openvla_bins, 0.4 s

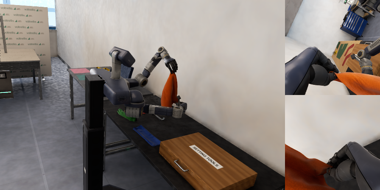R 288 67 1863, -33 -19 93, 94 -4 32, 0, tips 15 39 125, 22 50 126, 5 48 125, -13 47 122, -27 49 109. L 233 -177 1793, 38 92 -7, -2 9 100, 0, tips 12 -39 125, 21 -48 125, 3 -49 126, -13 -47 122, -28 -49 110. Base. Camera 1799, 8 -93 -35

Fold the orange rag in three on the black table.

130 128 127 125 129 126 0 128 128 128 128 128 128 128 128 128 128 128 128 128 128 128 129 129 130 128 128 128 0 128 128 128 128 128 128 128 128 128 128 128 128 128 128 128 128 128 128
